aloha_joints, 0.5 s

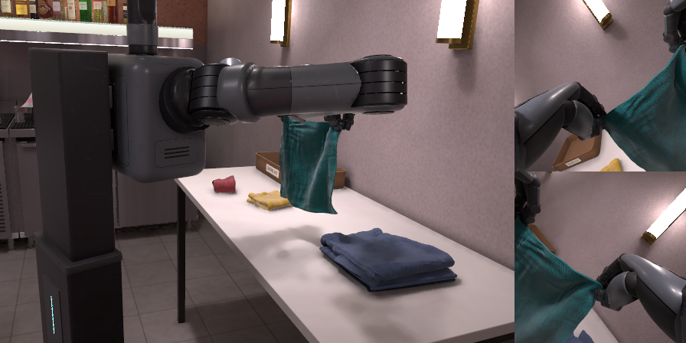R joints 73 80 -77 135 23 -59 89, 581 -109 1176, 44 7 -89, 88 15 45, 0, tips 16 43 122, 24 57 125, 6 57 124, -13 51 121. L joints 31 40 -29 131 13 -80 47, 584 112 1177, 44 -8 -89, -88 14 -45, 0, tips 16 -43 121, 24 -56 124, 6 -56 123, -13 -52 121. Torso joints 729. Base. Camera -428 -928 1367, 64 73 -25, 76 -65 4
[0.543, 0.705, -0.503, 2.286, 0.221, -1.397, 0.822, 0.00, 0.016, -0.043, 0.121, 0.024, -0.056, 0.124, 0.006, -0.056, 0.123, -0.013, -0.052, 0.121, 1.278, 1.399, -1.340, 2.362, 0.397, -1.031, 1.548, 0.00, 0.016, 0.043, 0.122, 0.024, 0.057, 0.125, 0.006, 0.057, 0.124, -0.013, 0.051, 0.121, 0.729, 0.000, 0.000, 0.000]

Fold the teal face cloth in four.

[0.548, 0.701, -0.510, 2.282, 0.216, -1.399, 0.824, 0.00, 0.020, -0.058, 0.114, 0.023, -0.045, 0.119, 0.006, -0.052, 0.121, -0.013, -0.052, 0.121, 1.275, 1.404, -1.340, 2.361, 0.395, -1.025, 1.548, 0.00, 0.019, 0.061, 0.114, 0.023, 0.044, 0.119, 0.006, 0.051, 0.122, -0.013, 0.051, 0.121, 0.729, -0.008, 0.000, 0.142]
